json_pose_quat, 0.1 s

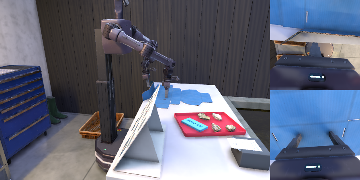R 473 23 815, 0 0 -100, 6 -100 0, 100. L 280 127 848, 18 1 -98, 5 -100 0, 0. Base. Camera 653 -1456 1342, -29 90 -31, 95 30 -2
{"right": {"position": [0.473, 0.023, 0.815], "rotation": [0.000, -1.000, -0.029, 0.001], "gripper": 0.100}, "left": {"position": [0.280, 0.127, 0.848], "rotation": [0.003, -0.996, -0.026, -0.090], "gripper": 0.000}, "base": [0.000, 0.000, 0.000]}

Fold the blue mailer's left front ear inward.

{"right": {"position": [0.474, 0.021, 0.809], "rotation": [0.001, -1.000, -0.028, 0.000]}, "left": {"position": [0.279, 0.149, 0.839], "rotation": [0.002, -1.000, -0.026, -0.017]}}
